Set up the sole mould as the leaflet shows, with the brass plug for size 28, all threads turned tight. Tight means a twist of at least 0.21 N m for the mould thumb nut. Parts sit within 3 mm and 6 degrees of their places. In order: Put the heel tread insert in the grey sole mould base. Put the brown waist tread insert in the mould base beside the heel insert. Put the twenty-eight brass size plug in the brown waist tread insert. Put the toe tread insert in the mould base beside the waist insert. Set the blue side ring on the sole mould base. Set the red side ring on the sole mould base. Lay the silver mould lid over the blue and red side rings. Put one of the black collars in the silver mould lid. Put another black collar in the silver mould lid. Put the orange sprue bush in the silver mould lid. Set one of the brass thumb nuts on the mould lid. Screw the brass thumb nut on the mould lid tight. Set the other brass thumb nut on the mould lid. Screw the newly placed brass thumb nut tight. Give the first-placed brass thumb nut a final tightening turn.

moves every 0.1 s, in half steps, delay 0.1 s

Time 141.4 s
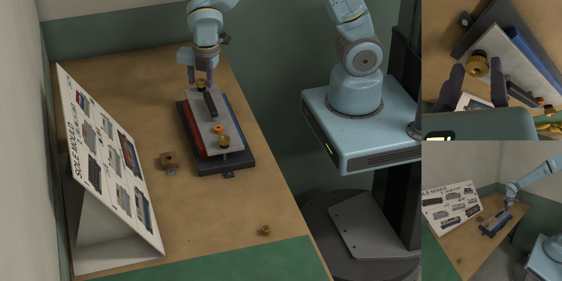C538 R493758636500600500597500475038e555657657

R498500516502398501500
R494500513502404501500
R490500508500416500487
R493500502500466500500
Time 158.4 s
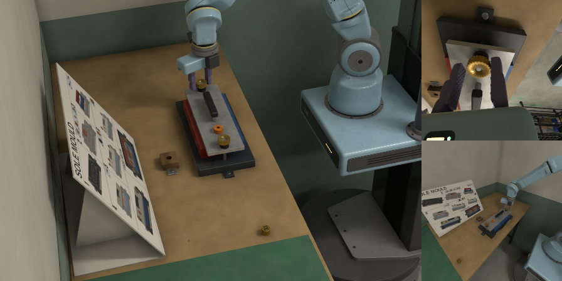C538 R492759640500600501578500562036e553658663

R503500490498578499500
R503500488500596500495
R501500488500602500500
R499500487498604501500
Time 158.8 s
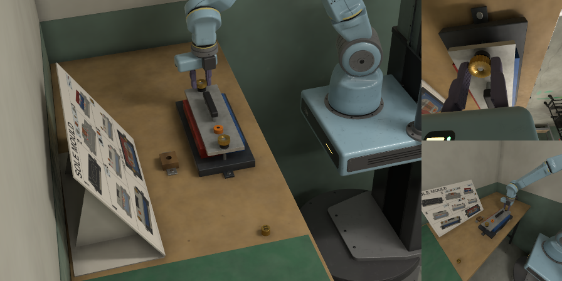C538 R492759638500600500598500520028e554658660

R497500487498602501500
R495500488500604500500
R492500490500608500500
R492500492498608499500
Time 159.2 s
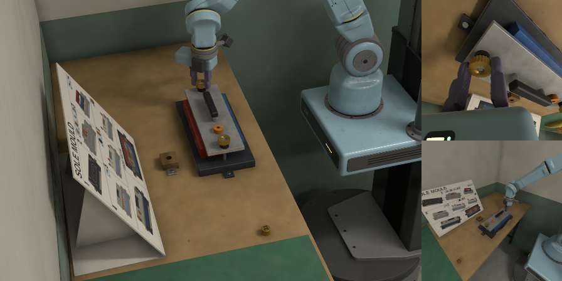C538 R492759636500600500583500445028e554658655

R489500493498608499500
R489498495498610499500
R488498497498610499500
R487500501498610499500
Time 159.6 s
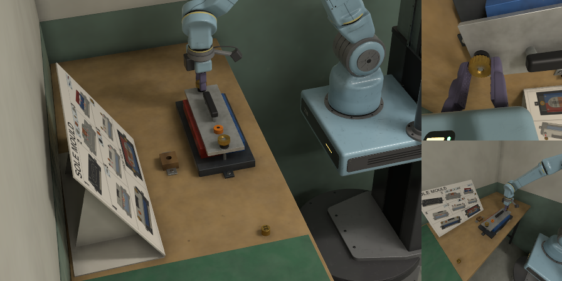C538 R489759634500600500516500401028e553659650

R489500503498612499500
R490500506498614499500
R492498508498616499500
R493498511498616499500
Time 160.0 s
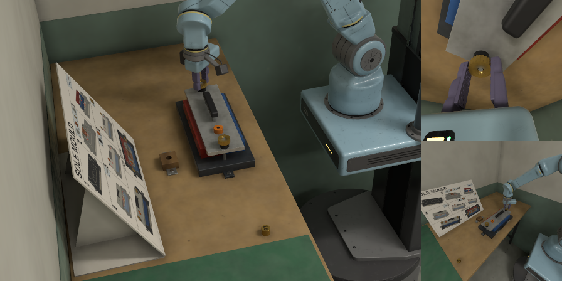C538 R487759635500600500436500423028e553660645

R495498511498618499500
R499498512498618499500
R503498513498620501500
R505500512498618501500
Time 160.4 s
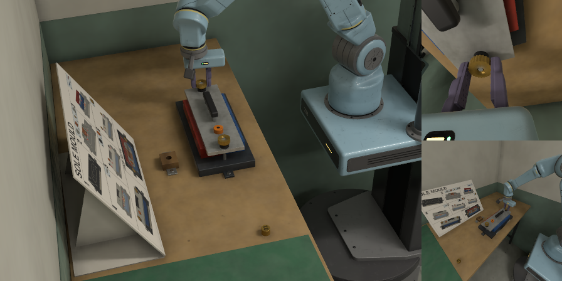C538 R485759638500600500400500501028e553661639

R508500510498616499500
R510500509498610499500
R509500504498596499500
R508500502498566499500
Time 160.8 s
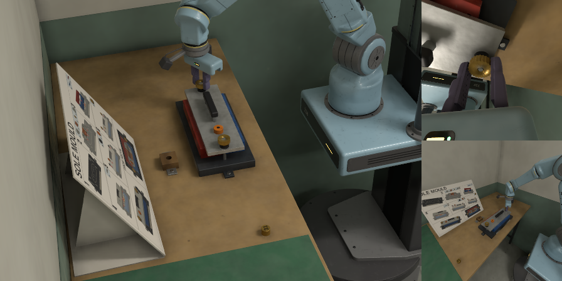C538 R487760640500600500437500578028e554662633

R504498501498530499500
R501498498500508500500
hold
hold
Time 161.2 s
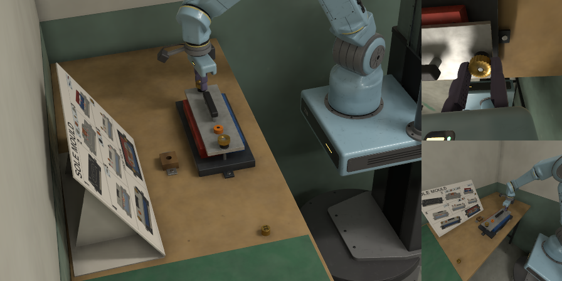C538 R488760641500600500464500593028e555663630

hold
R496498501500470500510
R489498501500440500500
R488500497500418500500
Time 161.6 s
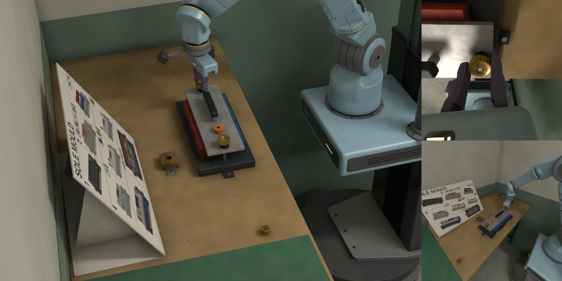C538 R487759641500600500450500587032e555663631

R490502491502408501500
R490500489502404501500
R493498488502402501500
R495500486500402500500
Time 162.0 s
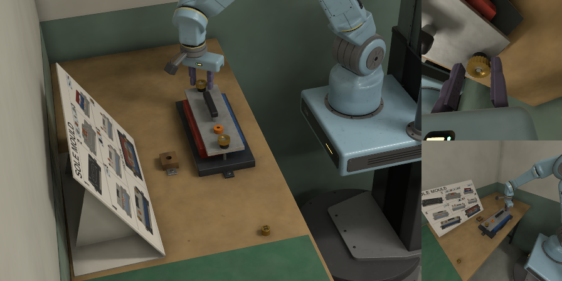C538 R485759639500600500406500535038e553662636

R500500485500406500500
R503500488502414501500
R506500491502432501462
R507500498500476500500
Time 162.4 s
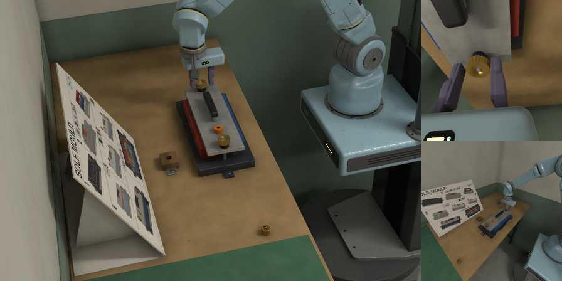C538 R485759636499600500405499468038e552661641

R503500503500520500500
R498500506500552500500
R500500508498570499500
R500500508498578499500
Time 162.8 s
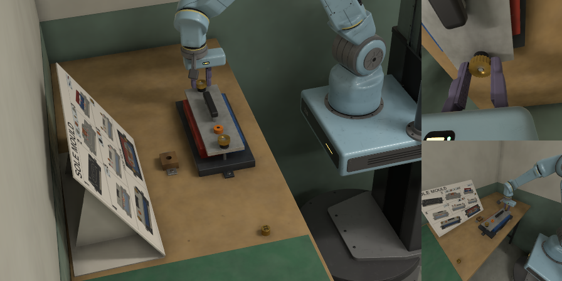C538 R485759637500600500401500487028e553661641

R502500509498580499500
R504500509498578499500
R504500507499578498500
R506500508499576498500
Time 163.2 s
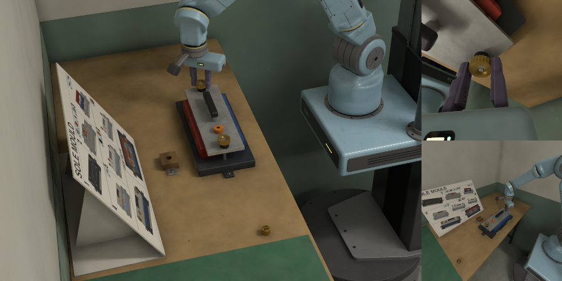C538 R486759639499600500411500545028e553661637

R507500506498576499500
R509500506498578499500
R500500500500500500500
hold
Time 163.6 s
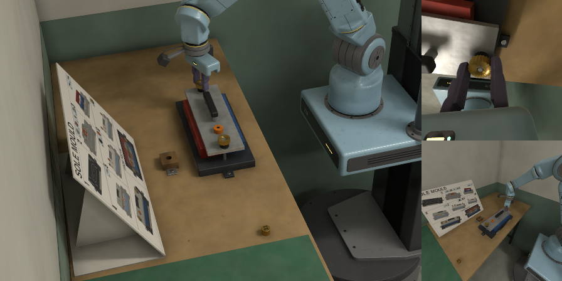C538 R487759641500600500444500583029e554662633

hold
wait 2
R500500500500500500500
R500500500500508500500
R502500501500516500500
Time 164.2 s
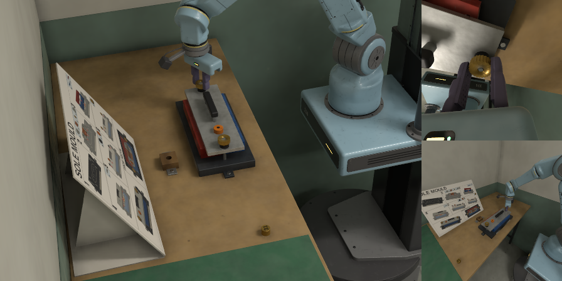C538 R486759640500600500432500573028e554662634

R502500501500522500500
R500500500500496500500
hold
hold
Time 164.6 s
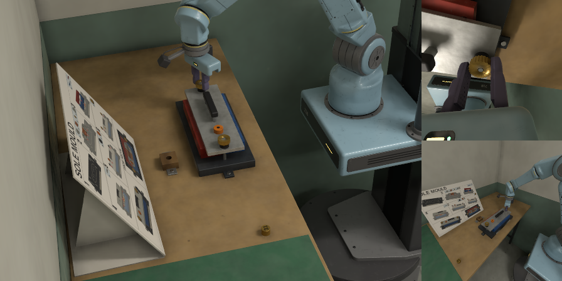C538 R487759640500600500436500577028e554662633

hold
hold
R500500500500498500511
hold
R500498500500500500500
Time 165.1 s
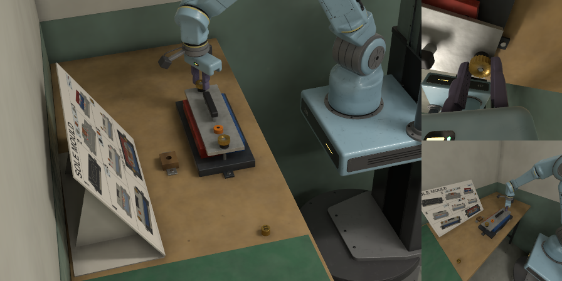C538 R487759640500600500434500575031e554662634

hold
hold
R498500501
R497494503
R497478503
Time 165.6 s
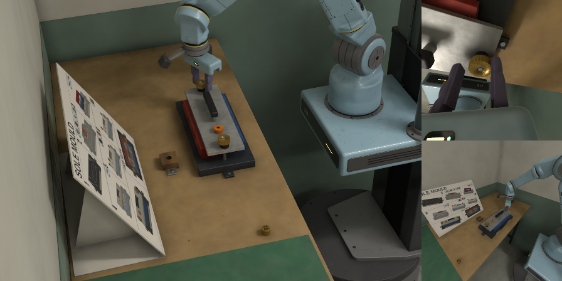C538 R486759640500600500434500575039e554662634

R501464496500492500500
R507460475500470500500
R512466454500446500500
R517478436502426501500
